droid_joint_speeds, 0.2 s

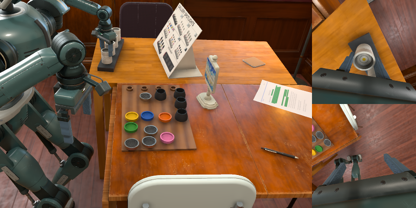R joints 109 67 -83 106 -75 111 -137, 399 -331 319, 1 0 -100, 0 -100 0, 110. L joints 81 125 -100 124 84 -73 -122, 177 519 87, 0 1 -100, -85 53 0, 53. Torso joints 338. Base. Camera 693 -911 838, -13 80 -58, 98 20 5

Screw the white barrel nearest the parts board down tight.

[0.00, 0.00, 0.00, 0.00, 0.00, 0.00, 0.00, 0.00, -0.01, -0.02, 0.03, -0.01, 0.01, -0.04, 0.09, 0.38, 0.000, 0.000, 0.000, 0.00]
